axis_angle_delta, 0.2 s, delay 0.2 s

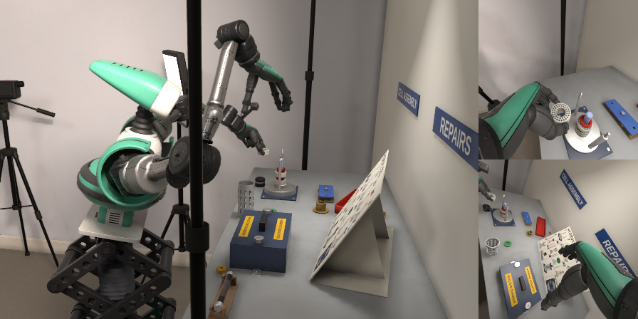R 434 -244 423, 0 -1 -100, 91 42 0, 96, tips 15 -12 123, 21 106 124, 4 106 125, -13 107 122, -28 104 102. L 514 271 168, 55 -14 -82, -25 -97 0, 25, tips 15 -19 124, 15 -73 125, 7 -45 64, -10 -42 58, -22 -42 52. Base. Camera 253 -1455 629, 9 96 -28, 100 -9 1

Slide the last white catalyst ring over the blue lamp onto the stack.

right position: 0.0 0.0 0.0
left position: 1.6 -2.0 0.8; rotation: -0.47 0.41 -0.78 0.2; gripper: 1.0; thumb: 0.0 -0.8 -0.1; index: 0.1 0.7 -0.1; middle: 0.0 0.0 0.0; ring: 0.0 0.0 0.0; little: 0.1 0.1 0.1
base: 0.0 0.0 0.0
